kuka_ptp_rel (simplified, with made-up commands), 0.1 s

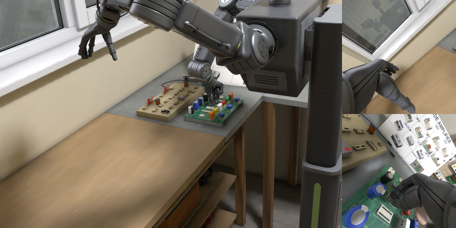R joints 93 32 -140 104 75 -80 166, 409 -276 45, -12 -1 -99, -1 -100 1, 10, tips 12 28 105, 19 50 105, 5 50 106, -8 36 49, -18 34 44. L joints -21 127 33 115 95 -55 51, 502 267 416, 0 0 -100, -100 0 0, 81, tips 13 10 103, 18 -89 104, 3 -90 105, -11 -90 102, -24 -88 86. Torso joints 788. Base. Camera -308 1170 796, 49 -75 -44, -86 -51 -9

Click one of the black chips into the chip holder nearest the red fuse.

R: PTP_REL {A1 -0.38, A2 -0.16, A3 0.03, A4 -0.39, A5 -0.13, A6 0.15, A7 0.00}
R: GRIP(0.0)
